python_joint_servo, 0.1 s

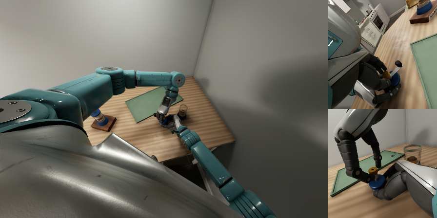R joints 26 -1 -65 69 15 -19 74, 389 204 16, -14 80 -58, 98 17 0, 21, tips 15 21 124, 15 70 125, 6 45 63. L joints 66 31 -82 77 96 -103 -131, 387 207 75, 0 0 -100, 100 6 0, 29, tips 15 -25 125, 24 -69 125, 6 -69 125. Torso joints 418. Base. Head 30 54. Camera 99 36 605, 51 30 -81, 51 -86 0
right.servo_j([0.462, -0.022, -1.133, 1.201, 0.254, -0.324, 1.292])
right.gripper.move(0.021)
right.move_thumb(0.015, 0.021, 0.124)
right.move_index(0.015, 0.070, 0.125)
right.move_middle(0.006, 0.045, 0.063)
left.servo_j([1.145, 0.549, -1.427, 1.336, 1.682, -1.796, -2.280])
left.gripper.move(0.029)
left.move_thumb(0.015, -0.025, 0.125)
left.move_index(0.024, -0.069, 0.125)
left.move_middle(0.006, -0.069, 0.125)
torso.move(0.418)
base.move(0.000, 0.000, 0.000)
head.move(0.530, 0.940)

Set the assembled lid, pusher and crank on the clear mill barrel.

right.servo_j([0.462, -0.024, -1.133, 1.195, 0.253, -0.319, 1.291])
right.gripper.move(0.006)
right.move_thumb(0.015, 0.039, 0.120)
right.move_index(0.018, 0.052, 0.120)
left.servo_j([1.074, 0.662, -1.326, 1.388, 1.768, -1.622, -1.950])
head.move(0.528, 0.940)
